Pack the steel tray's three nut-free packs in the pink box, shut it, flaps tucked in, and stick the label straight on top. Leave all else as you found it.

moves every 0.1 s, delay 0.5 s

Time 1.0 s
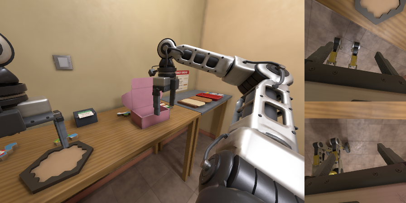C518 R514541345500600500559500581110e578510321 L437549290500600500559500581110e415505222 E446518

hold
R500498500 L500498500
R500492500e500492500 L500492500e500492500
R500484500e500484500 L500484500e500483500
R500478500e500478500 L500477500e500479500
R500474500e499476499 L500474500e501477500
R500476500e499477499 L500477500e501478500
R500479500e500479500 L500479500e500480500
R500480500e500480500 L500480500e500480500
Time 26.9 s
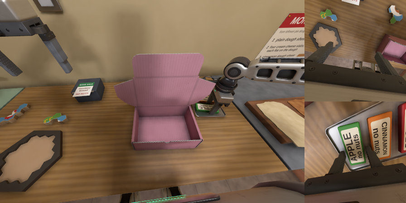C548 R572600326500600500515500599052e619523276 L434536305500600500599500510110e384505259 E494548

hold
R500500500499500500497
hold
R500500500500500500500
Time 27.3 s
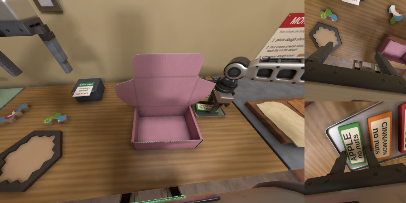C548 R572600326500600500515500599047e619523276 L434536305500600500599500510110e384505259 E494548

hold
hold
R500485500500501500500
R501470499500502500500
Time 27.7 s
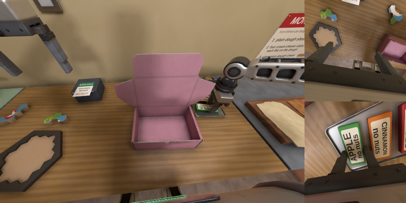C548 R572600326500600500515500599043e619523277 L434536305500600500599500510110e384505259 E494548

R508460492499507500500
R514457484497512499500
R516461476496515498500
R513467470496517497500
R507472467496518497500
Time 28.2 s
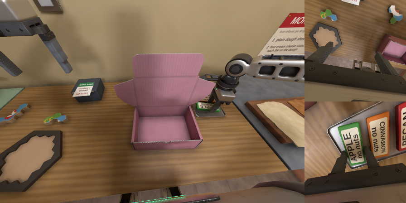C548 R573594326500600500516500599043e620522275 L434536305500600500599500510110e384505259 E494548

R499476467496518497500
R489481468496518498500
R480484469497518498500
R470487470497518498500e496486507
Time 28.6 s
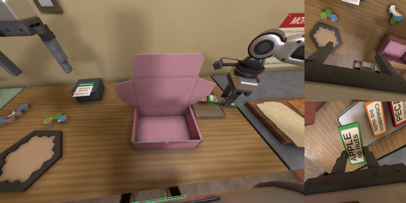C548 R579577316502600495537503593043e625522265 L434536305500600500599500510110e384505259 E494548

R461489472498518498500
R455492476499517498500
R452495480499516499500
R450497483499515500500
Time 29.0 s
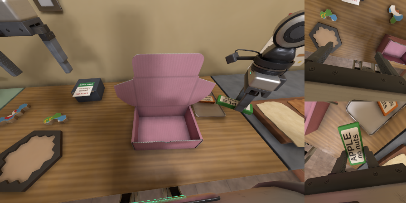C548 R574568302504599490561506579043e627522261 L434536305500600500599500510110e384505259 E494548

R448498486500515500500
R447500489500515500500e459469536
R446502492501514500500e453470534
R446504498502513500500e449475532
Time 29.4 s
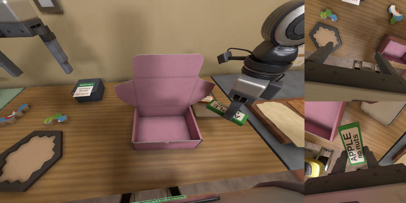C548 R556564292504599488579504561043e620512271 L434536305500600500599500510110e384506259 E494548

R446506502502513501500e447481529
R447508507503514501500e446486525
R448511512504514501500e446491520
R451515516505514501500e449495516
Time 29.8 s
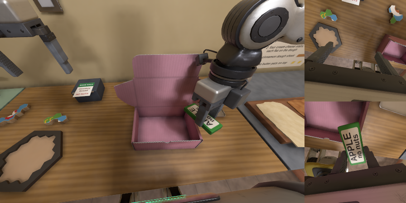C548 R534564287503599488591502542043e603499286 L434536305500600500599500510110e384506259 E494548

R458519518506515501500e454499512
R473523513505513501500e467502508
R486523507504509501500
R495514504
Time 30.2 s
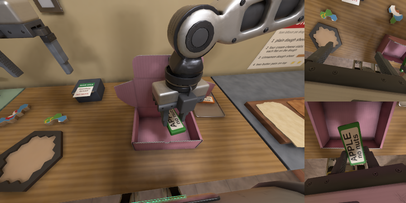C548 R511568289501600492597501523043e580492297 L434537305500600500599500510110e384506259 E494548

R498505502
hold
hold
R499513503
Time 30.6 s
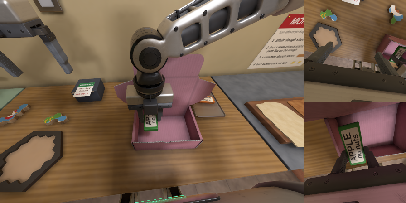C548 R499577295500600499600500504043e564493301 L434537305500600500599500510110e384506259 E494548

R499526505
R499533504
R500533502
R500530500e489512506
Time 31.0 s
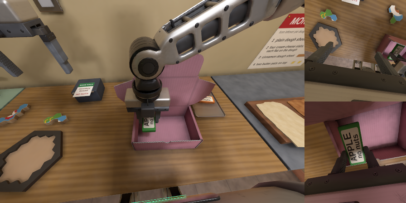C548 R498578295500600500600500504043e564493301 L434536305500600500599500510110e384506259 E494548

R500525500
R500520500
R500515500
R500508500
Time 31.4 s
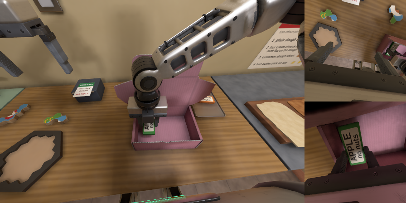C548 R498591297500600500600500504043e560500305 L434536305500600500599500510110e384506259 E494548

hold
hold
R500499499500500500508
hold
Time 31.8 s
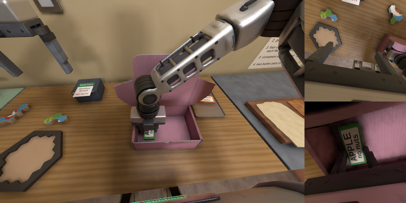C548 R498600297500600500600500504043e557504307 L434536305500600500599500510110e384506259 E494548

R500498500
R500486500
R500470500
R501457501
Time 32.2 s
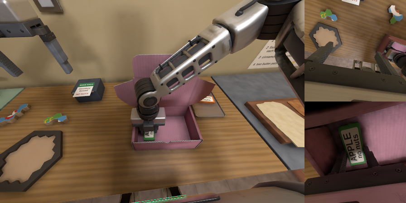C548 R498601297500600500600500504051e556505307 L434536305500600500599500510110e384506259 E494548

R502452501500499500500e516475487
R508458500500493500500
R518468499500486501500
R533476500500483501500
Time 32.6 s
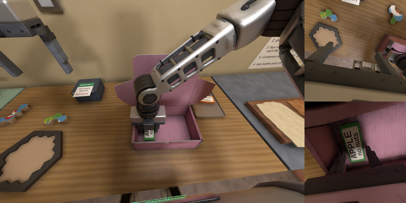C548 R498594296500600500600500504051e559501306 L434536305500600500599500510110e384506259 E494548

R544480500500483501500
R550484500500483501500
R552488501499484501500e560511473
R553491504499484501500e557516468
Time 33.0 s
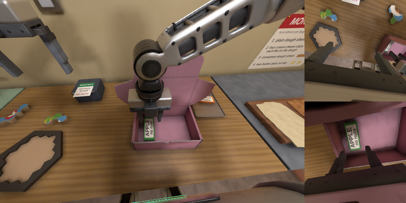C548 R502576297499600500599501515051e569493301 L434537305500600500599500510110e384506259 E494548

R554492506500484501500e553523465
R553494509500484501500e548527464
R553497514499483500500e540528465
R551500521499482500500e529526470
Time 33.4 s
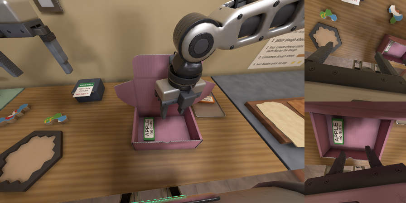C548 R523568297496600500592504539051e595496291 L434537305500600500599500510110e384506259 E494548

R548501526499482500500
R543504533499482500500
R538508538499482499500
R530513543499482499500
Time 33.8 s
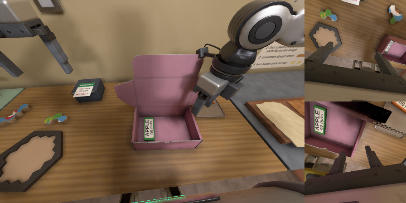C548 R546566301494600498579506561051e616508275 L434537305500600500599500510110e384506259 E494548

R521516547500481499500
R513520548500481499500e483495527
R506524546500481499500e479495530
R502526539500481499500
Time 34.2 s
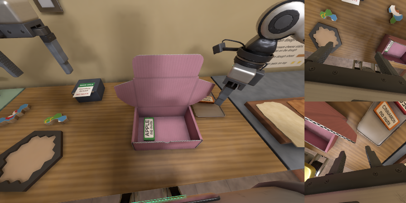C548 R565567314494600495559508580051e622515269 L434537305500600500599500510110e384506259 E494548

R499527531500482499500
R499528520501486499500
R499527509501490499500
R499517503
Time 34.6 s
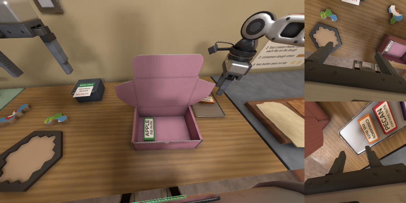C548 R571575334496600492534509594051e615514280 L434537305500600500599500510110e384506259 E494548

R500506501
R500501500500500500500
hold
hold
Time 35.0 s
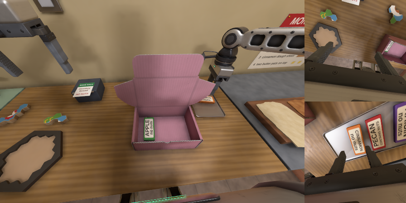C548 R571587342499600491512509599051e610517288 L434536305500600500599500510110e384506259 E494548

R500509500504500500504
R500518499507500499500
R501522499506500499500
R500521499504500500500e502505499
R500519499e500504501
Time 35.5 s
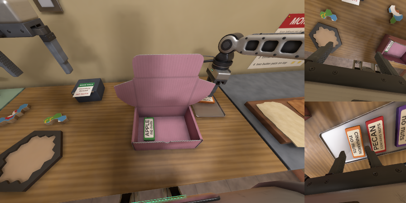C548 R571588343499600491511509599051e609518288 L434537305500600500599500510110e384506259 E494548

R500514500e499504502
R500508500e499501501
Re499500501
hold
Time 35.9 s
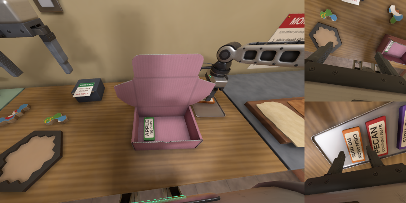C548 R571597342500600499511501599055e611521287 L434537305500600500599500510110e384506259 E494548

hold
R501500500500500500497
R500500500500500500496
R500500500500500500497
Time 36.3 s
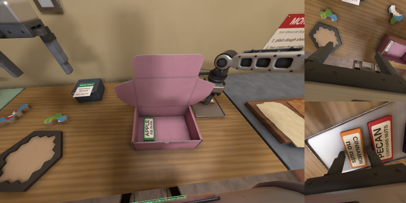C548 R571601342500600500511500599055e611522287 L434537305500600500599500510110e384506259 E494548

hold
R500500500500500500497
hold
R500500500500500500497
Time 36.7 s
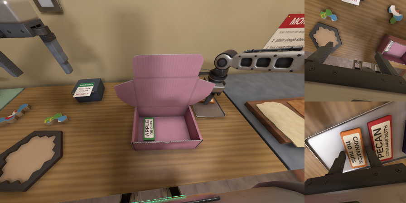C548 R571601342500600500511500599051e611522287 L434537305500600500599500510110e384506259 E494548

hold
R500500500500500500497
hold
hold
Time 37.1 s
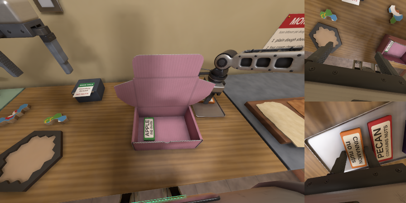C548 R571601342500600500511500599046e611522287 L434537305500600500599500510110e384506259 E494548

hold
R500485500
R501470499500501499500
R503459491500506499500
R506456482500512499500
R510458473499515499500
R512464465498517498500e517493472
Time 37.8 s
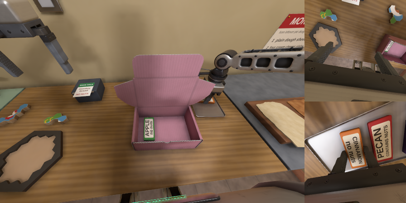C548 R571600342500600500511500599043e611521287 L434537305500600500599500510110e384506259 E494548

R510470462498518498500e516497472
R507475461498518498500e515502473
R503480462499518498500e512504477
R497483463499518498500
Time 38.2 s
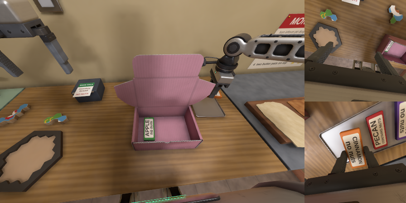C548 R573582337501600500523500597043e617517278 L434537305500600500599500510110e384506259 E494548

R490486466498518499500
R483489468498519499500
R475493471499519499500
R469495474500518500500
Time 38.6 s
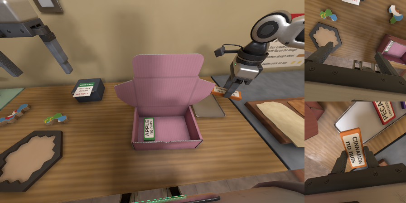C548 R577570320503600498548500588043e624517266 L434536305500600500599500510110e384505259 E494548

R463498477500518500500e490482514
R459501480500519500500e485476520
R456503485500519500500
R454506490501518501500
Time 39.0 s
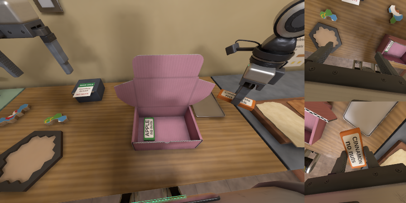C548 R571564305505600495571500571043e625517264 L434537305500600500599500510110e384506259 E494548

R453509496501518502500
R454512504502518502500e462479533
R460516512502518501500e463484530
R468521517503518501500e468493526
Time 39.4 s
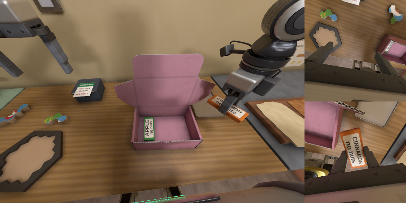C548 R555563296504600495588499548043e618507272 L434537305500600500599500510110e384506259 E494548

R479524515503514502500e479502519
R490525509502509502500e489506512
R497516504501505501500
hold
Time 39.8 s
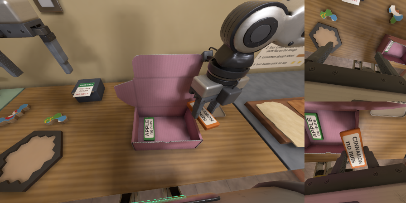C548 R536568295502600497597499523043e602498287 L434537305500600500599500510110e384506259 E494548

hold
hold
R500513499
R500527498
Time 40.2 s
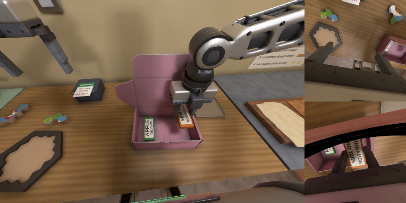C548 R528578300501600500600499504043e596499293 L434537305500600500599500510110e384506259 E494548

R500533498
R500533499
R500530499
R500525500e494511508
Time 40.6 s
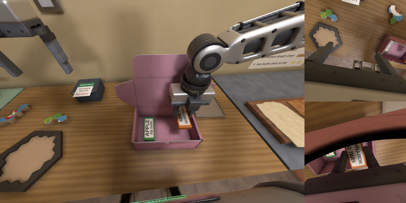C548 R528580300500600500600500504043e595500293 L434536305500600500599500510110e384506259 E494548

R500520500e495508506
R500515500e495507505
R500508500
hold
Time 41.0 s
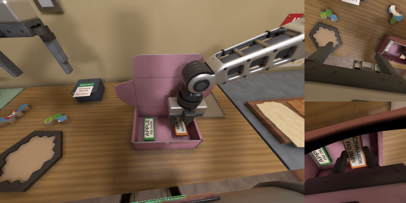C548 R528594300500600500600500504043e593507298 L434536305500600500599500510110e384506259 E494548

hold
hold
R500500500500500500508
hold
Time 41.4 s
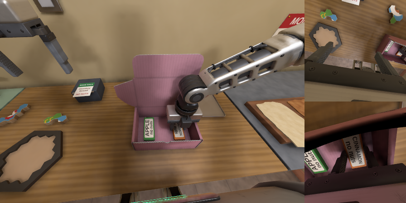C548 R528601300500600500600500504043e591511300 L434537305500600500599500510110e384506259 E494548

hold
hold
R500492500
R500479501
R500465500
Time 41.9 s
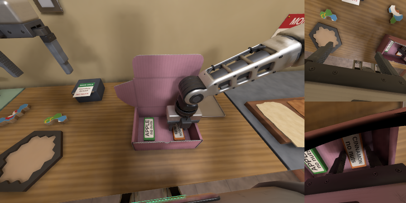C548 R528601300500600500600500504051e591511300 L434537305500600500599500510110e384506259 E494548

R500454500
R503453499500496500500e512477481
R508458498502490500500
R518466498503486499500
R529473500502484499500
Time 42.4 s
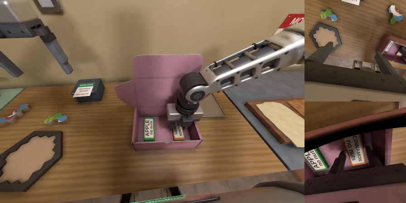C548 R528595300500600500600500504051e593506298 L434537305500600500599500510110e384506259 E494548

R537480504502482499500
R542486509502481499500
R544490515501482499500
R545494521501482499500
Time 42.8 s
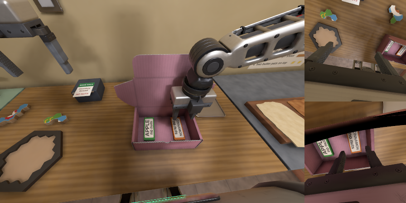C548 R531575299500600502599500514051e601499288 L434537305500600500599500510110e384506259 E494548

R544497526501482499500e519521476
R542500531500482498500e512514484
R537502537500482498500e504507495
R531505542500482498500
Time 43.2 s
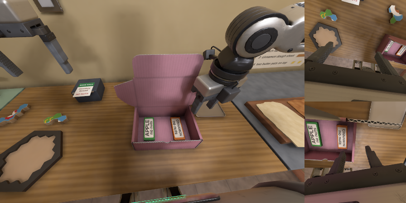C548 R547567302499600505592498540051e617507274 L434536305500600500599500510110e384506259 E494548

R523508547500482498500
R514510550499483498500
R506511552499484498500
R500512553500485499500e473490536
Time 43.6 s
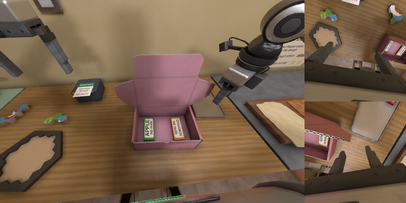C548 R566566314499600506577498563051e623514266 L434537305500600500599500510110e384506259 E494548

R497514553500486499500
R496514553500487499500
R495516553500486499500
R494517552500484499500
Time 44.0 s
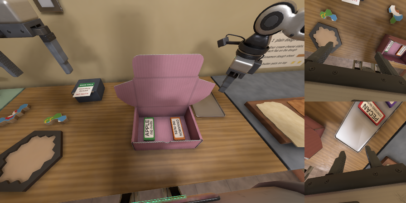C548 R574569334499600504558498581051e617512276 L434537305500600500599500510110e384506259 E494548

R493518547500483499500
R494518540500483499500
R495521529500485499500
R496524515500488499500
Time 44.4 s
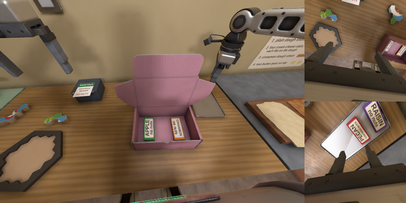C548 R574574356499600502539499592051e603513293 L434537305500600500599500510110e384506259 E494548

R498520506500493499500
R500510502
hold
hold
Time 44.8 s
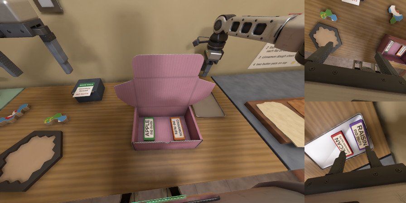C548 R571581375499600500515500599051e585521305 L434537305500600500599500510110e384506259 E494548

hold
R499510502500500500507e495502501
R498520502
R498524502
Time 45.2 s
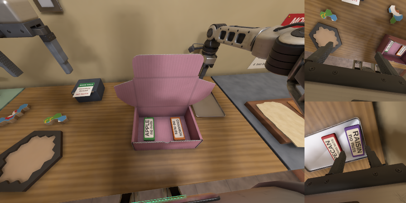C548 R571588377500600500506500600051e583524307 L434537305500600500599500510110e384506259 E494548

R499522501
R500518500
R500514500
R500508500
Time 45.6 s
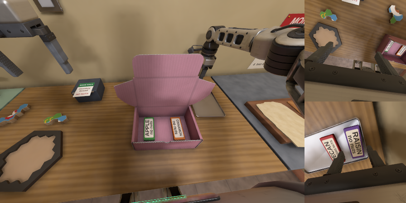C548 R570592378500600500506500600058e581526307 L434536305500600500599500510110e384506259 E494548

R500503500
hold
hold
R500500500500500500497
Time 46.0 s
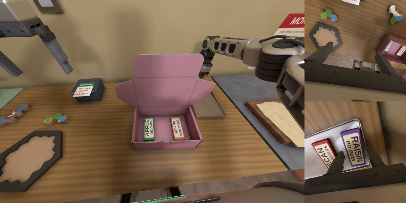C548 R570600378500600500507500600058e580531308 L434536305500600500599500510110e384505259 E494548

hold
R500500500500500500497
hold
R500500500500500500497
hold
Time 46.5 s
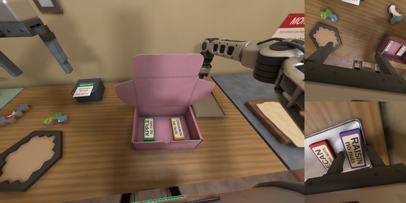C548 R570601378500600500506500600057e580531308 L434536305500600500599500510110e384505259 E494548

R500500500500500500497
hold
R500500500500500500497
hold
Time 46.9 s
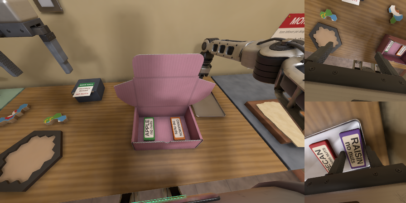C548 R570601378500600500506500600049e580531308 L434536305500600500599500510110e384506259 E494548

R500500500500500500497
hold
hold
hold
